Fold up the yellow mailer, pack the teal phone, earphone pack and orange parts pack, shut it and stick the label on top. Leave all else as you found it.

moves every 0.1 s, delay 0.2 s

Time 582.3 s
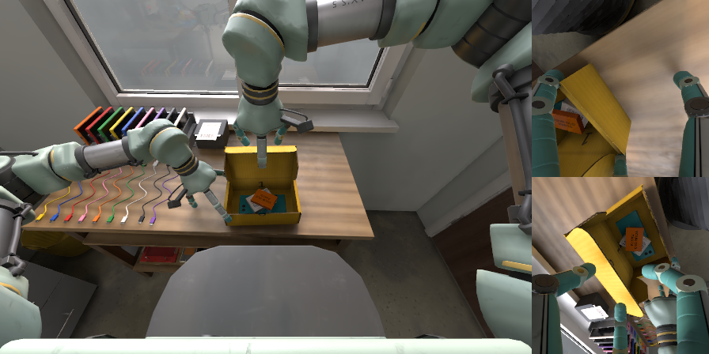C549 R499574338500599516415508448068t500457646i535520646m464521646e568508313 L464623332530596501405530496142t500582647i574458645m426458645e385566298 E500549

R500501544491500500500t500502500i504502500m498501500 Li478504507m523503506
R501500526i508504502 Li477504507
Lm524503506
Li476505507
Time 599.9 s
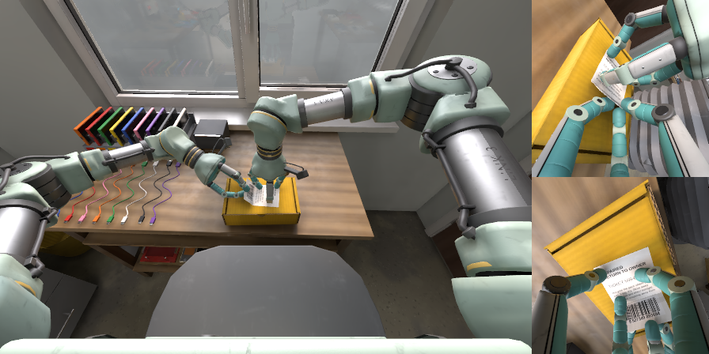C549 R503615336500600501416501446043t500471646i526515646m475514646e570536323 L485611333583544466540410484007t500511646i511489648m493494645e391572301 E500549

L486493498t500514501i512493501m487493501
Rm496503502 L482492499t500521501i518489501m481489501
L478490498t500505501i503498501m496498501
Rt500498501 L473488499t500504500i505497500m495497500
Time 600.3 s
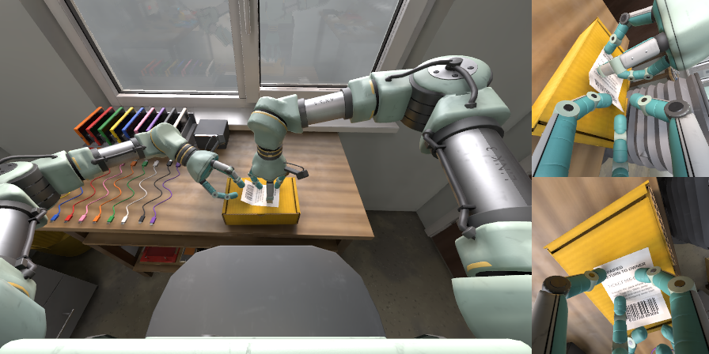C549 R504615336500600501416501446043t500471646i526515646m475514646e570536323 L480608333583544466540410484034t500526647i521488646m479488646e388570299 E500549

Rt500497502 L472486498t500508500i508495500m492495500
L479489499t500519499i518490499m482490499
Rm495504503 Lt500523500i521488500m479488500
hold
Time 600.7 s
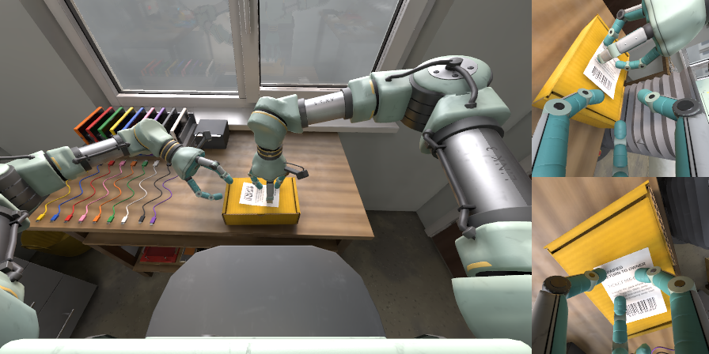C549 R504615336500600501416501446043t500471646i526515646m475514646e570536323 L471605332583544466540410483056t500537647i531482647m469482647e383568295 E500549

R502506498
Rt500496501
R502505498 L498497499t500499500i500500499m500500499
R501500498m494505502 L484489498i499500500
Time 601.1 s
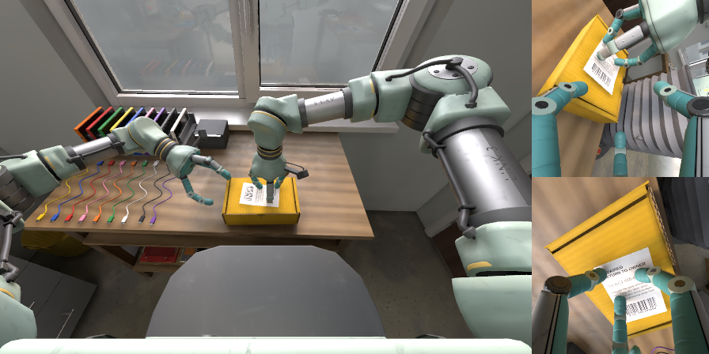C549 R504615336500600502416501446042t500471647i526515646m475514647e570536323 L470604332583544466540410483096t500557647i548472647m452472647e382567294 E500549

R499494498 L468481498t500497500i498501500m502501500e487485489
R490488498t500496501 L458477498t500494499i494503500m506503500
R478485497t500499500 L457478497t500498499i498501500m502501500
R470490497t500502499m502499499 L461482496t500497500i494504500m506504500
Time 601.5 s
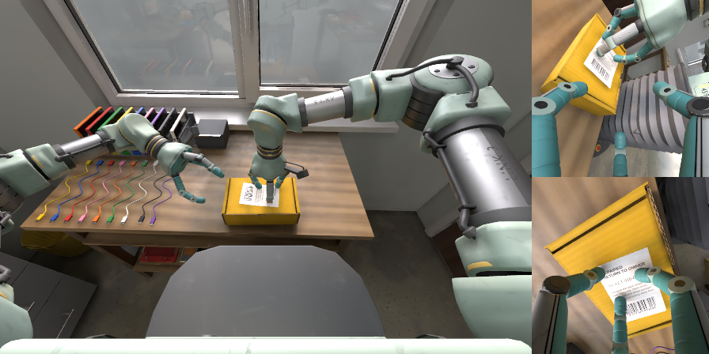C549 R503614335500600501416500446047t500468648i526515646m472517648e570536322 L463600332583544466540410483094t500555647i548472647m453473647e380565292 E500549

R468499497t500503499m504497498 L467486497t500501500i501499500m499499500
R477508498 L479491498
R488512498
R497512499
